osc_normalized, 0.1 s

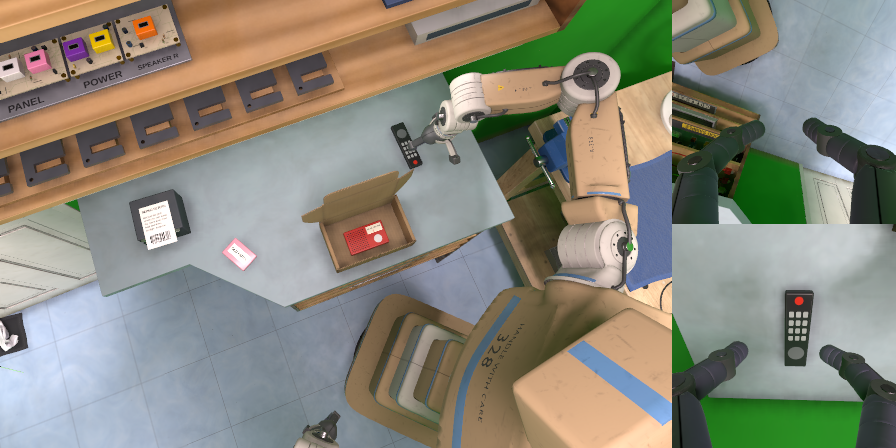R 344 -523 1002, 13 -15 -98, 73 69 -1, 61, tips 0 -39 146, 0 39 147. L 318 225 1001, 0 0 -100, 35 94 0, 32, tips 0 24 146, 0 -24 146. Base. Camera 374 32 2087, 9 -23 -97, -92 -40 1

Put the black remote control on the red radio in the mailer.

[0.057, -0.021, -0.058, 0.000, 0.000, 0.000, 0.03, 0.000, 0.000, 0.000, 0.000, 0.000, 0.000, 0.000, 0.000, 0.000, 0.000, 0.000, 0.000, 0.49, 0.000, 0.000, 0.000, 0.000, 0.000, 0.000, 0.000, 0.000, 0.000]
